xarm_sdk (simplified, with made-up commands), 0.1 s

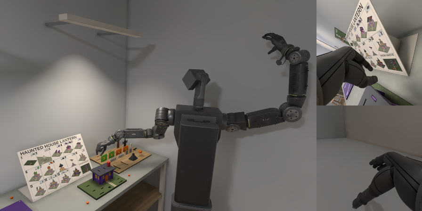R 129 -361 960, 96 28 -6, -8 45 89, 81, tips 13 -10 103, 18 89 104, 3 90 105, -11 90 102, -24 88 86. L 133 659 154, -30 19 -93, 38 -87 -30, 6, tips 13 -26 105, 13 -53 106, 5 -36 62, -8 -34 55, -18 -33 50. Base. Camera -1123 108 818, 97 11 -21, 12 -99 6
right.set_servo_cartesian([129.2, -361.0, 959.6, 93.8, 26.8, 108.2])
right.set_gripper_position(850)
right.move_thumb(12.6, -10.4, 103.3)
right.move_index(17.7, 89.1, 104.2)
right.move_middle(3.3, 89.7, 105.2)
right.move_ring(-10.5, 90.0, 102.1)
right.move_little(-23.7, 87.9, 85.7)
left.set_servo_cartesian([133.3, 658.8, 154.1, -162.1, 10.8, 26.9])
left.set_gripper_position(66)
left.move_thumb(12.8, -25.9, 104.6)
left.move_index(13.1, -53.1, 105.9)
left.move_middle(4.9, -36.3, 62.4)
left.move_ring(-8.1, -33.6, 55.4)
left.move_little(-17.7, -32.5, 50.2)
base.move(0.0, 0.0, 0.0)

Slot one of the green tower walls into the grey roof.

right.set_servo_cartesian([129.1, -361.1, 959.5, 93.8, 26.8, 108.2])
right.move_index(17.8, 89.0, 104.3)
right.move_middle(3.3, 89.6, 105.3)
right.move_ring(-10.6, 89.9, 102.2)
right.move_little(-23.7, 87.8, 85.8)
left.set_servo_cartesian([157.3, 679.3, 147.5, -157.9, 11.2, 16.2])
left.set_gripper_position(64)
left.move_index(12.9, -53.0, 105.9)
left.move_middle(4.7, -36.5, 62.0)
left.move_ring(-8.1, -33.6, 55.6)
left.move_little(-17.5, -32.6, 50.3)
base.move(-0.1, 0.3, 0.0)
